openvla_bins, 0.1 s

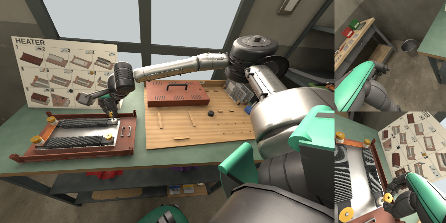R -223 7 483, -9 71 69, -79 -48 39, 16, tips 15 32 124, 24 64 125, 6 62 125, -10 43 56, -22 42 51. L -548 218 107, -9 72 69, 91 34 -23, 96, tips 15 12 123, 21 -106 124, 4 -106 125, -13 -107 122, -28 -104 102. Base. Head -35 37. Camera 446, 9 -71 -70

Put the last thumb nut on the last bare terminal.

128 129 129 128 128 128 4 128 128 128 128 128 128 128 128 128 128 128 128 128 128 128 128 128 128 128 128 128 255 128 128 128 128 128 128 128 128 128 128 128 128 128 128 128 128 128 128 128 128
